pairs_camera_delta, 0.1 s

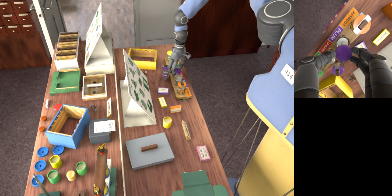R 195 -184 1627, 0 69 72, -69 53 -50, 42, tips 0 -32 176, 15 33 178, -15 32 178. Base. Camera 1956, 0 -70 -72

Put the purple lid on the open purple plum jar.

position x=+2 y=+2 z=+0 grip=-15 thumb thumb_x=+0 thumb_y=+26 thumb_z=-9 index index_x=+0 index_y=-21 index_z=-6 middle middle_x=+0 middle_y=-21 middle_z=-6 | base forward=+0 left=+0 turn_left=+0.0
